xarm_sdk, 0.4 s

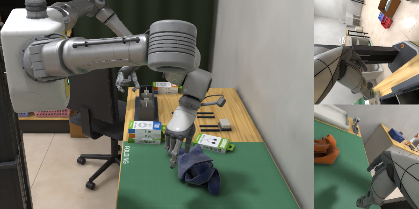R 445 -338 1014, -1 0 -100, -72 -70 1, 53, tips 11 4 134, 16 99 135, 7 47 80, -11 44 71. L 401 349 943, 1 -68 -74, 100 2 -1, 19, tips 15 -27 126, 17 -78 129, 7 -47 80, -11 -43 71. Base. Camera 143 -1241 1636, 22 88 -43, 97 -23 2
right.set_servo_cartesian([445.4, -337.6, 1014.0, 179.6, 0.1, -45.8])
right.set_gripper_position(433)
right.move_thumb(10.9, 3.8, 134.2)
right.move_index(16.2, 98.8, 135.3)
right.move_middle(6.6, 47.0, 80.2)
right.move_ring(-11.0, 43.8, 71.0)
left.set_servo_cartesian([400.6, 348.8, 942.8, -179.1, 42.7, 91.8])
left.set_gripper_position(158)
left.move_thumb(15.4, -26.8, 126.2)
left.move_index(16.7, -77.7, 129.4)
left.move_middle(7.0, -46.7, 79.8)
left.move_ring(-10.5, -43.3, 70.8)
base.move(0.0, 0.0, 0.0)

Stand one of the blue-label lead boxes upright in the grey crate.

right.set_servo_cartesian([445.5, -337.5, 1014.0, 179.5, 0.1, -45.8])
right.move_thumb(10.7, 3.8, 134.1)
right.move_index(16.2, 98.2, 135.3)
right.move_middle(6.6, 47.1, 80.4)
right.move_ring(-11.0, 43.8, 71.1)
left.set_servo_cartesian([400.7, 348.9, 942.7, -179.0, 42.6, 91.9])
left.set_gripper_position(594)
left.move_thumb(8.5, 9.1, 133.4)
left.move_index(16.3, -111.7, 134.4)
left.move_middle(7.0, -46.7, 79.9)
left.move_ring(-10.6, -43.5, 70.2)
base.move(-0.1, 0.0, 0.0)
